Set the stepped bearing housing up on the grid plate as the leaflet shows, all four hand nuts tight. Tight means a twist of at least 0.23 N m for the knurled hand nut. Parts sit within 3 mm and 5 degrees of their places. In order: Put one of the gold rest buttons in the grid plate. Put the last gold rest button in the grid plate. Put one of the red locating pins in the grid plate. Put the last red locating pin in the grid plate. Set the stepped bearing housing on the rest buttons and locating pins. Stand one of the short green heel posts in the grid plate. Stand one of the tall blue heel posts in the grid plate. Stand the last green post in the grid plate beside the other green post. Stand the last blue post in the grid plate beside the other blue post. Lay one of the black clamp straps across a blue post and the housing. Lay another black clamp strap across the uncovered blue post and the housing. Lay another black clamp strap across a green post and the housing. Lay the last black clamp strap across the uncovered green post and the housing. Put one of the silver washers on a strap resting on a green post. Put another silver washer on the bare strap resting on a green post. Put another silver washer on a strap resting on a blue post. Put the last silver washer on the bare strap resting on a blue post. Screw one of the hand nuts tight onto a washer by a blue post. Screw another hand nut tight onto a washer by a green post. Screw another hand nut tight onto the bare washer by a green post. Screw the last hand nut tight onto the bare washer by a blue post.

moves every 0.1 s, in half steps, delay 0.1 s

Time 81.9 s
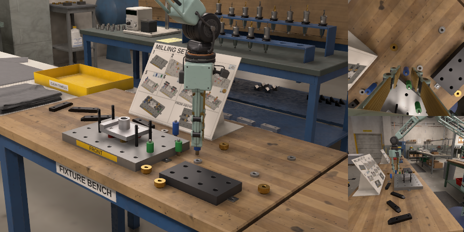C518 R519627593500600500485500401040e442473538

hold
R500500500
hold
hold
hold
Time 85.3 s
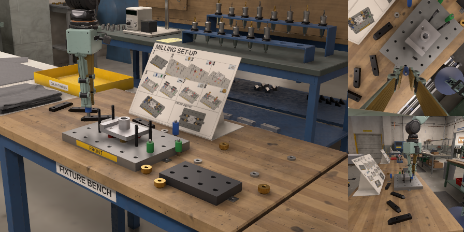C518 R428612632500600499485499401021e386445559

R500524500
R500510500
hold
hold
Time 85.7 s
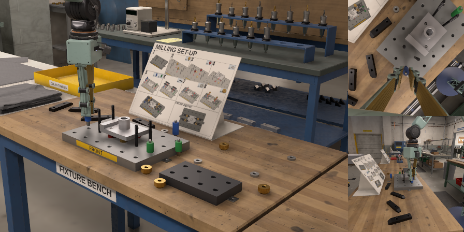C518 R427618632500600500485500401021e388448561

hold
hold
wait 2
R502508500
R502516500
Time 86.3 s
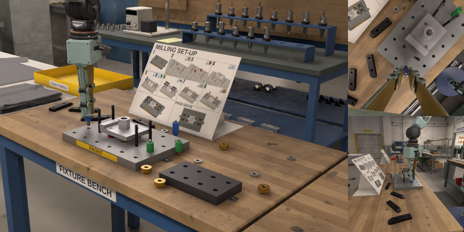C518 R427618632500600500485500401021e388448561

R500524500
R500526498
R500524500
R500522500
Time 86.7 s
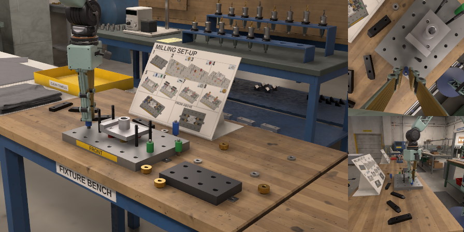C518 R428623632500600500485500401021e389450563

hold
R500502498
hold
hold
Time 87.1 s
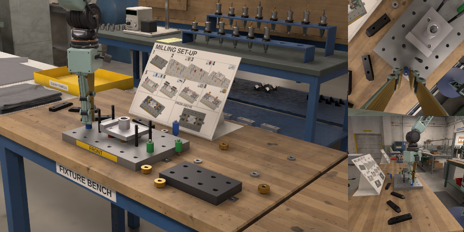C518 R428625632500600500485500401021e390452564

R500504500498500500513
hold
hold
hold
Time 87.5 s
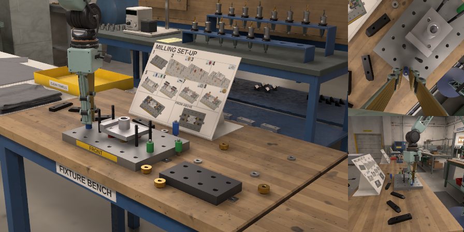C518 R428625632500600500485500401024e390452565

hold
hold
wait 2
R500486500
R500468500500500500506
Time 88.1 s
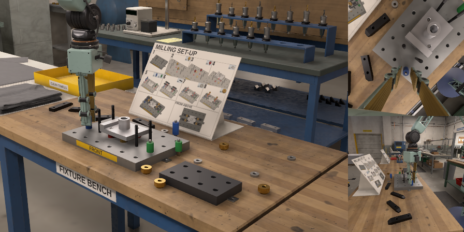C518 R428625632500600499485499401034e390452565

R505440497
R512418493502502500500
R528408484501506502500
R545412476499510506500
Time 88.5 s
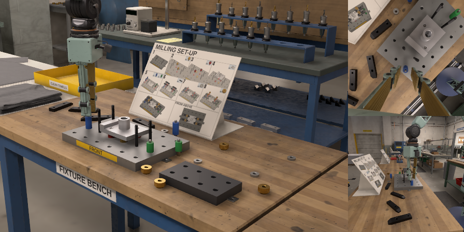C518 R429614632500600500484500401040e388445559

R570440465498516508500
R587466453500520510500
R597488447501522513500
R601498448503522513500
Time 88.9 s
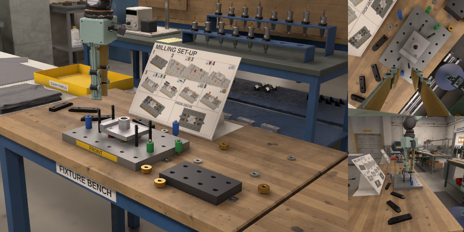C518 R442600624496600501473500404040e394440549

R599502447504520511500
R599502447504520509500
R599504447504520509500
R599504447504520511500
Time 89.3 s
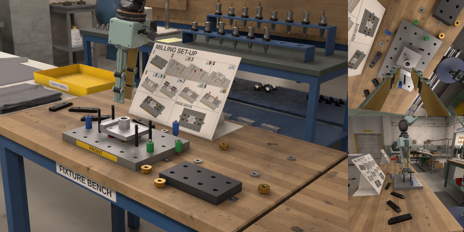C518 R463599613487599506459500409040e409444541

R599506447506520510500
R597512447508520510500
R595518446508518510500
R594526448508518510500
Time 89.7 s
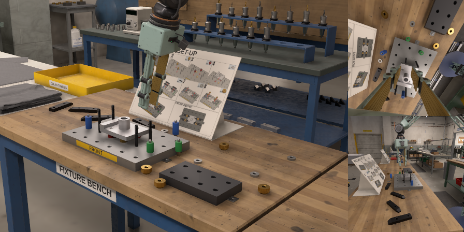C518 R484601601480597512446499416040e425450532

R587540455508516508500
R575552460509512506500
R551558475505508503500
R528556486504506501500
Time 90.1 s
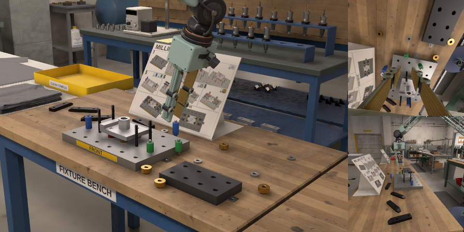C518 R502608591474594520437499422040e441461524

R509544496
R500528498
R498512501
hold
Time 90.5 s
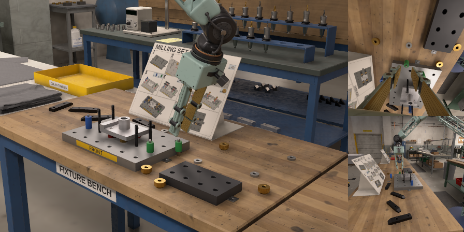C518 R506618589473594523435499424040e447467524

hold
hold
R500502500
hold
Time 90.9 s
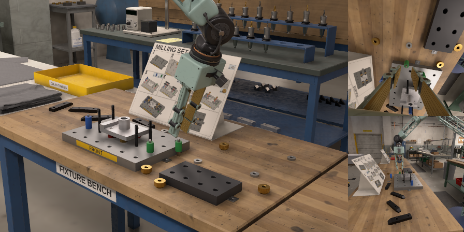C518 R506618589474594522435500424040e446467524

hold
R500512500
R500526500
R500542502
R500548500
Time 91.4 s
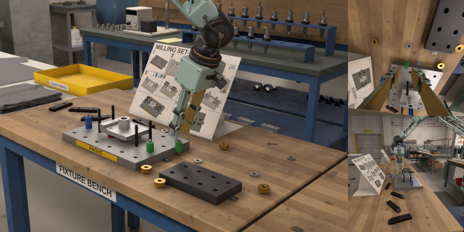C518 R506621589474594522435500424040e447468524

R500540500
R500526500
R500508500
hold
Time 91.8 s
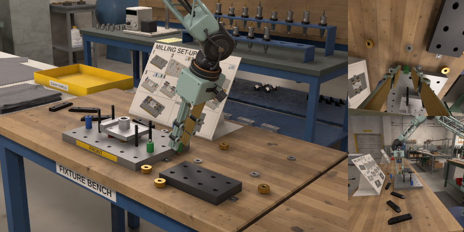C518 R506629589473594522435500424040e450473526

hold
R500500500500500500460
hold
hold
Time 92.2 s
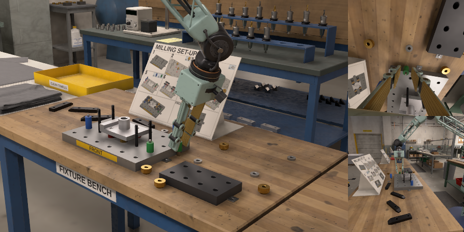C518 R506629589474594522435500424037e450473526

hold
hold
hold
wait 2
R500488500
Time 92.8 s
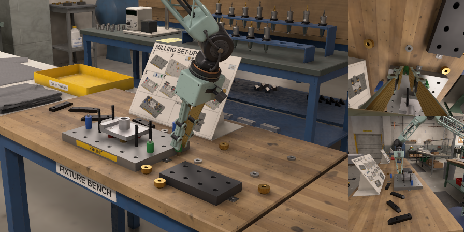C518 R506629589474594522435500424021e450473526

R498474500
R494452501500500498500
R485442505500502498500
R470448505500504498500
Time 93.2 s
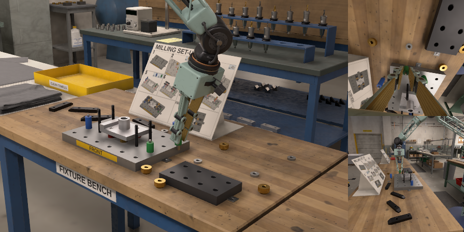C518 R505622589475594523435501424021e448469525

R457468508500506498500
R453492507500508502500
R459508507497506505500
R476516507
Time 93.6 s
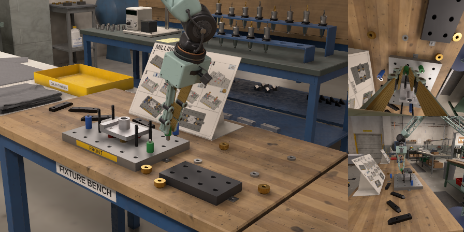C518 R496617591477594524431502428021e440460524

R491516502499500504500
R500510500
hold
hold
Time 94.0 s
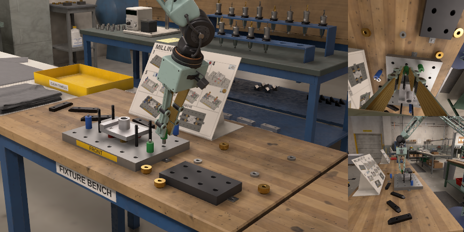C518 R494620591475594523430500428021e441461526

hold
hold
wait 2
R500506500
R498514500
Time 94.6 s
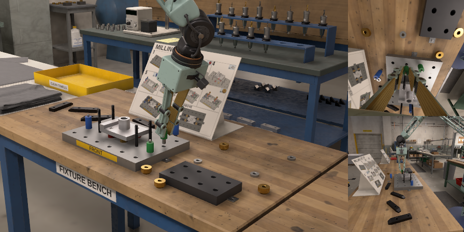C518 R494620591475594524430500428021e441461526

R498524500
R500526500
R500524500
R500520500
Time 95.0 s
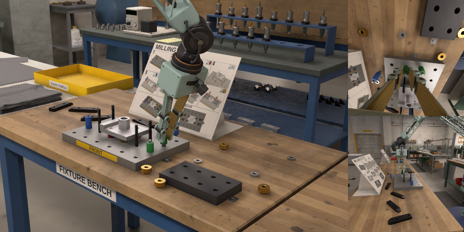C518 R494624591475594524430500428021e442463527

R500510500
R500504500
hold
hold
R500504500500500500513
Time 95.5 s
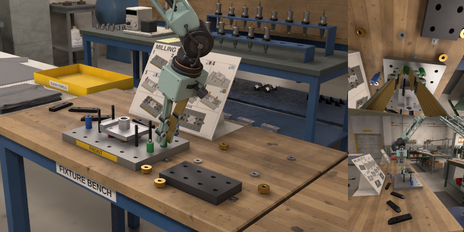C518 R494627591475594524430500428021e443465527

hold
hold
hold
R500498500
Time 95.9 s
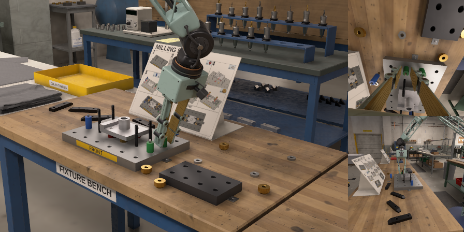C518 R494627591475594524430500428034e443465527

hold
hold
R500488500
R500472502500500500506
R502448511499494496500
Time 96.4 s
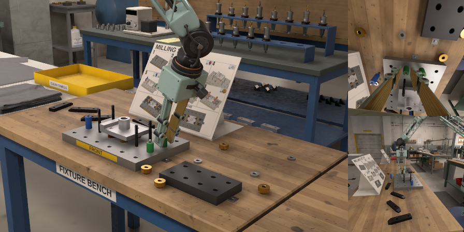C518 R494627592475594524430500428034e443465527

R506436526498488491500
R510440545494480488500
R514454561493474484500
R518474572490470481500
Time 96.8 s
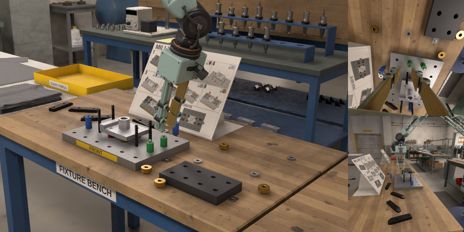C518 R495616595478595522435502424040e437459529

R516486574490470479500
R517500576489470479500
R516504574488472481500
R517508570490474481500
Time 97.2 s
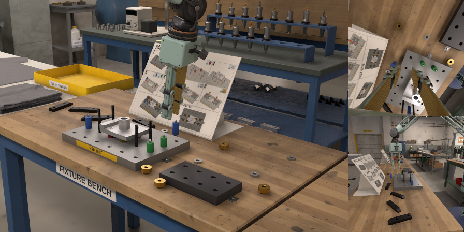C518 R499610612488599510456504410040e432463541

R514512561492478484500
R510514545493484486500
R507520532494490488500
R505522515
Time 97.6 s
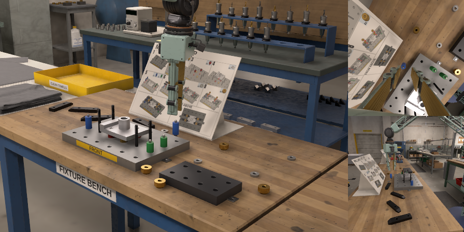C518 R502612623496600502470501405040e429471552

R503518505
R500512500
hold
hold
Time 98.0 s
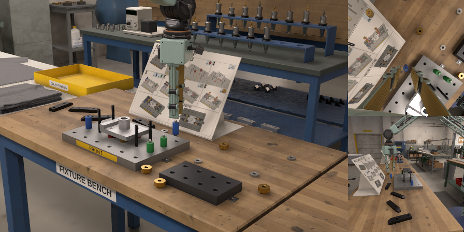C518 R503616626500600500473500404040e429474555

hold
hold
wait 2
R502512500
R502526500
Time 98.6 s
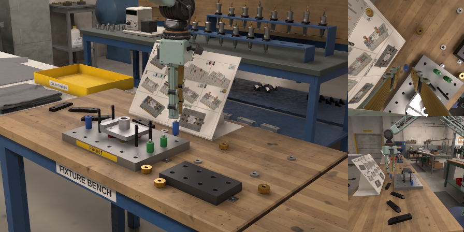C518 R502616626500600500473500404040e429473554

R500542500
R500548498
R500540498
R500526500
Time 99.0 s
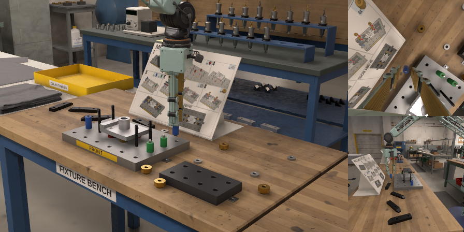C518 R503624626500600500473500404040e431478556

hold
hold
R500500500
R500500500500500500460
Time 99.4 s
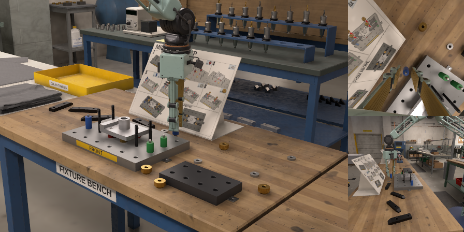C518 R503627626500600500473500404040e431479557

hold
hold
hold
hold
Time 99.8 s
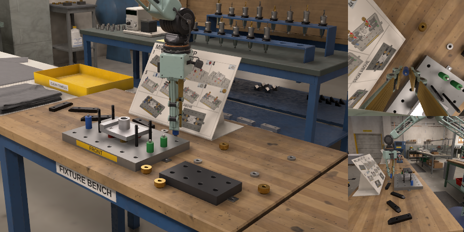C518 R503627626500600500473500404026e431479557

hold
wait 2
R500490500
R500474500
R496446501
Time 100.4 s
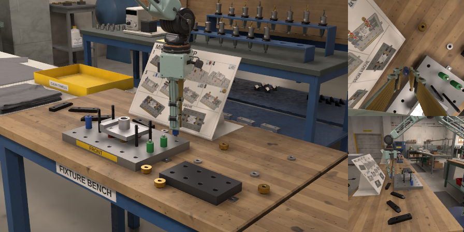C518 R503627626500600500473500404021e431479557

R487426503500498500500
R470414507
R454416512498496501500
R434428517498496501500
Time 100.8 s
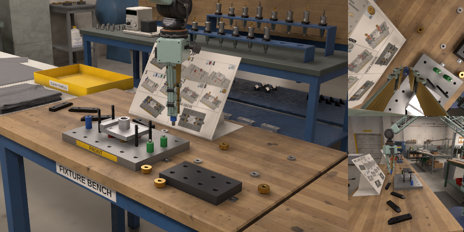C518 R501615627501600501474501404021e426470554

R419442520498494501500
R408460524498494501500
R404474525500494502500
R403488527499494504500
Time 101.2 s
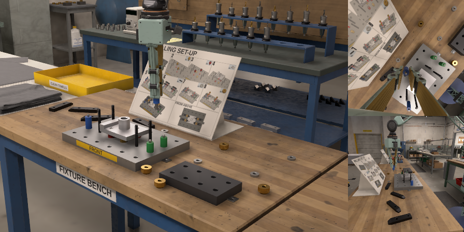C518 R486601630501600500477501403021e414458554

R402494524499492504500
R402502524499492504500
R400510524500492502500
R402520524500494502500
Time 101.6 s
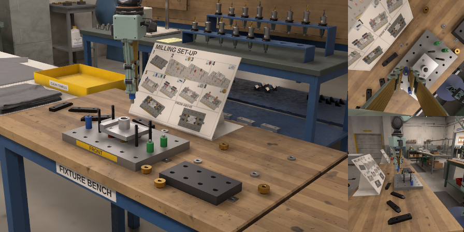C518 R462599637501600500482500402021e402452556

R408530524500494502500
R423548521499494504500
R439558516499496504500
R463560510
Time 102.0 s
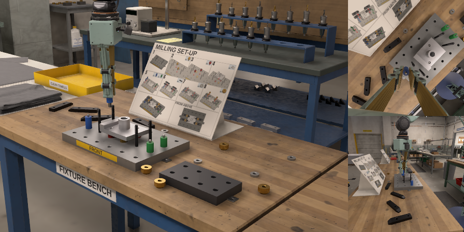C518 R445604641502600500487500401021e393450561

R481550504501498502500
R494536501
R498522500
R500508500
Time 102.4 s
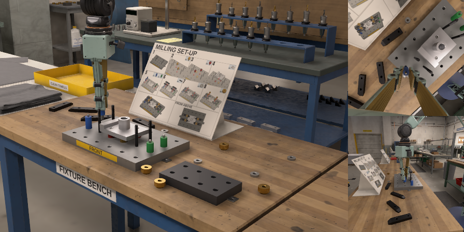C518 R438617643500600499489499401021e393455566

hold
hold
hold
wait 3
R500506500
